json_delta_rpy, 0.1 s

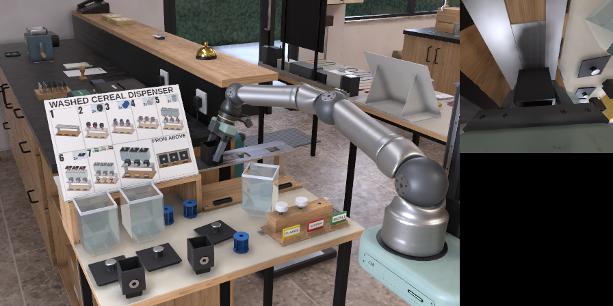R 239 -707 162, 43 1 -90, -1 100 0, 62. Base. Camera 922 714 809, -43 -82 -38, -88 47 0

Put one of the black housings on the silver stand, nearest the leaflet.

{"arm": {"position": {"x": 0.1, "y": -0.4, "z": -0.4}, "grip": 0.47}}
